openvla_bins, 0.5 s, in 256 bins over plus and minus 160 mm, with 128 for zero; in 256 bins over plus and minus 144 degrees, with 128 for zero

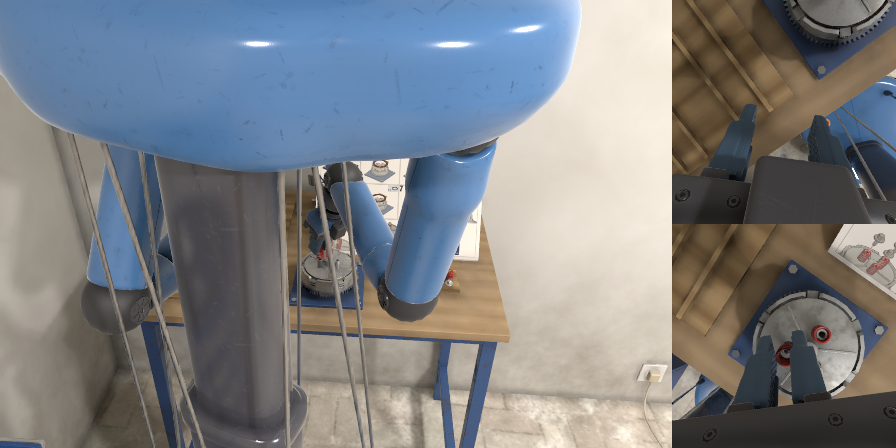R -39 49 1362, -24 62 74, 76 -36 55, 17. L -165 72 1286, 13 61 78, 61 57 -55, 50. Base. Camera 920, 1 -83 -56

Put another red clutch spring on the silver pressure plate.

128 135 132 128 128 128 1 128 128 128 128 128 128 135 128 128 128
